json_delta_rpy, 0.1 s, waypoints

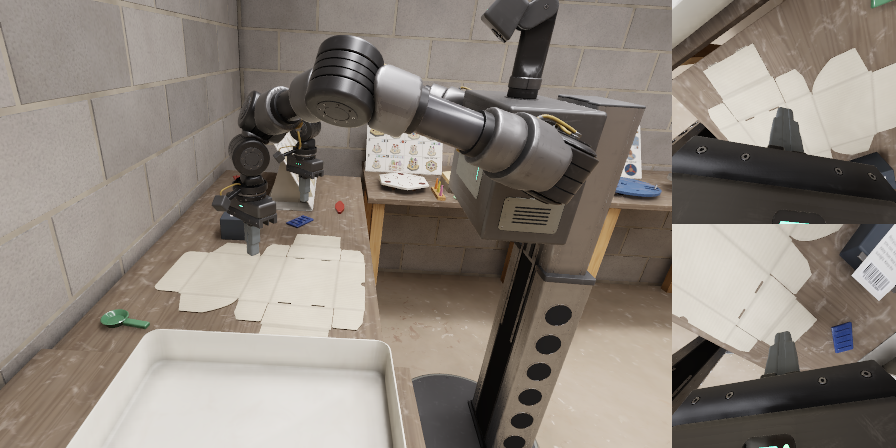R 550 -178 171, -1 0 -100, 79 -61 -1, 0. L 610 184 177, -1 0 -100, 79 -61 0, 0. Base. Camera 398 924 581, 4 -91 -41, -100 -7 5

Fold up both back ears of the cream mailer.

{"right": {"position": {"x": 17.1, "y": -4.8, "z": -13.7}, "rotation": {"roll": 0.0, "pitch": -0.2, "yaw": -12.7}}, "left": {"position": {"x": 1.6, "y": 4.2, "z": -8.1}, "rotation": {"roll": 0.1, "pitch": 0.0, "yaw": -13.2}}, "base": {"forward": 0.0, "left": 0.0, "turn_left": -0.1}}
